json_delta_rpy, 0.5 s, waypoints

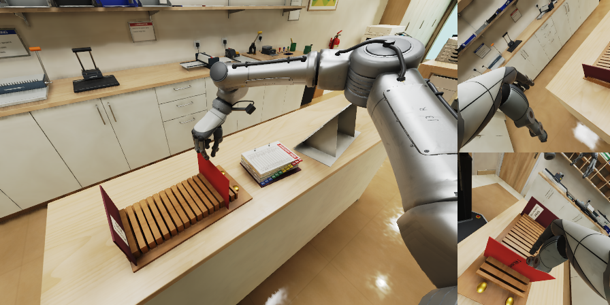R 632 -78 191, 0 0 -100, -38 92 0, 0, tips 17 40 134, 17 62 136, 6 47 80, -11 44 71. L 429 500 378, 0 0 -100, -100 -1 0, 104, tips 9 10 133, 25 -112 135, 6 -113 135, -11 -113 131. Base. Head -14 38. Camera 139 -19 586, 76 -19 -62, -24 -97 0

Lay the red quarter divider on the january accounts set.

{"right": {"position": {"x": -0.5, "y": -1.2, "z": -4.7}, "rotation": {"roll": 0.0, "pitch": -0.1, "yaw": 0.0}, "thumb": {"thumb_x": -0.1, "thumb_y": 0.3, "thumb_z": 0.0}, "index": {"index_x": -0.4, "index_y": 0.7, "index_z": -0.4}, "middle": {"middle_x": 0.0, "middle_y": -0.5, "middle_z": -0.5}, "ring": {"ring_x": 0.0, "ring_y": 0.6, "ring_z": -0.5}}, "left": {"position": {"x": -0.1, "y": -0.1, "z": 0.1}}, "base": {"forward": 0.1, "left": 0.0, "turn_left": 0.0}}
